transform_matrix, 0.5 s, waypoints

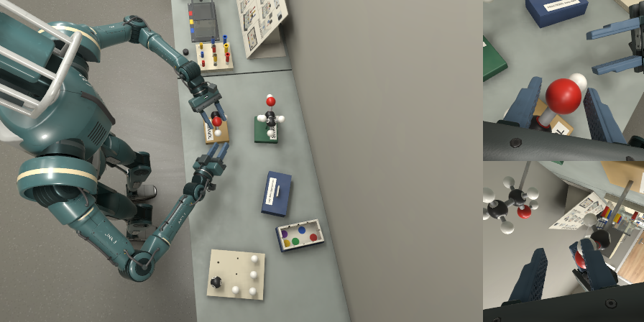R 492 -23 149, 53 84 -13, -72 36 -59, 40. L 488 72 168, 39 -66 -64, -86 -51 0, 50. Base. Camera 430 -539 1292, 11 36 -93, 99 -13 6
right matrix: 0.448 -0.720 0.530 0.492 -0.411 0.360 0.837 -0.023 -0.794 -0.593 -0.134 0.149; gripper: 0.040
left matrix: 0.324 -0.862 0.391 0.488 -0.551 -0.508 -0.662 0.072 0.769 -0.001 -0.639 0.168; gripper: 0.050
base: 0.000 0.000 0.000

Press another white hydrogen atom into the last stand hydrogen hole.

right matrix: 0.329 -0.590 0.737 0.563 -0.859 0.136 0.493 -0.108 -0.391 -0.796 -0.462 0.173
left matrix: 0.310 -0.874 0.374 0.478 -0.560 -0.485 -0.672 0.092 0.769 -0.001 -0.640 0.188
